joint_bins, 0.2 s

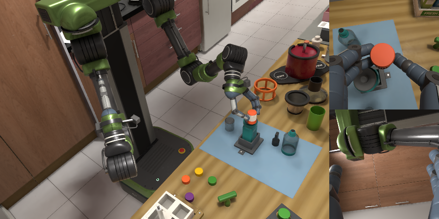R joints 35 32 95 -4 104 2, 336 -390 1186, -81 58 -2, -3 -8 -100, 126, tips 0 -75 146, 12 74 147, -12 74 147. L joints -17 30 105 40 -92 88, 680 -36 986, 67 -21 -71, -33 -94 -4, 25, tips 0 20 143, 12 -22 146, -12 -22 146. Torso joints 497. Base. Camera 976 -772 1745, -53 53 -66, 79 60 -15

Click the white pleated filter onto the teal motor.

128 128 128 128 128 128 255 128 128 128 128 128 128 128 128 128 134 121 139 132 122 127 20 128 128 128 128 128 128 128 128 128 128 128 128 128
